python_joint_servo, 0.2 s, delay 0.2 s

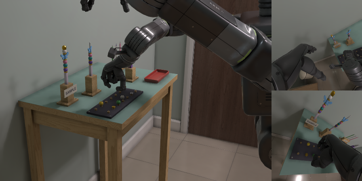R joints 95 23 -92 104 -128 99 -73, 526 -69 68, 0 0 -100, 89 -46 0, 17, tips 16 23 106, 17 68 108, 6 43 74, -10 40 66, -21 40 60. L joints 131 24 -82 90 87 -96 66, 502 55 377, 0 0 -100, -100 0 0, 96, tips 15 12 123, 21 -106 124, 4 -106 125, -13 -107 122, -28 -104 102. Torso joints 204. Camera 155 1012 507, 24 -90 -36, -96 -26 1
right.servo_j([1.666, 0.394, -1.607, 1.807, -2.231, 1.728, -1.280])
right.gripper.move(0.017)
right.move_thumb(0.016, 0.023, 0.106)
right.move_index(0.017, 0.068, 0.108)
right.move_middle(0.006, 0.043, 0.074)
right.move_ring(-0.010, 0.040, 0.066)
right.move_little(-0.021, 0.040, 0.060)
left.servo_j([2.292, 0.412, -1.438, 1.574, 1.519, -1.683, 1.157])
left.gripper.move(0.096)
left.move_thumb(0.015, 0.012, 0.123)
left.move_index(0.021, -0.106, 0.124)
left.move_middle(0.004, -0.106, 0.125)
left.move_ring(-0.013, -0.107, 0.122)
left.move_little(-0.028, -0.104, 0.102)
torso.move(0.204)

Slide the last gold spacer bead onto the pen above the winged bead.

right.servo_j([1.590, 0.329, -1.659, 1.755, -2.289, 1.731, -1.166])
right.gripper.move(0.016)
right.move_thumb(0.017, 0.025, 0.106)
right.move_index(0.017, 0.066, 0.107)
right.move_middle(0.006, 0.043, 0.073)
right.move_little(-0.021, 0.040, 0.059)
